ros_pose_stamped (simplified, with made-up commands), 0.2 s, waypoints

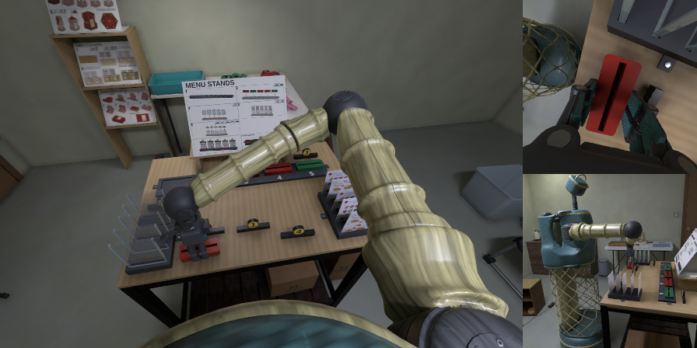R 520 50 7, 0 0 -100, 99 -11 0, 49. Base. Head -19 44. Camera 129 -27 674, 68 -23 -69, -32 -95 0
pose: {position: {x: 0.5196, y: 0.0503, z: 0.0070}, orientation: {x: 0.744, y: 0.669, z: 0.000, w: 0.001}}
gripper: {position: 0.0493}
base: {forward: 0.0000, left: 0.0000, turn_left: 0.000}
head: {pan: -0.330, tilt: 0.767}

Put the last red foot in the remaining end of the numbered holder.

pose: {position: {x: 0.5233, y: 0.0477, z: 0.0378}, orientation: {x: 0.744, y: 0.668, z: 0.000, w: 0.002}}
gripper: {position: 0.0362}
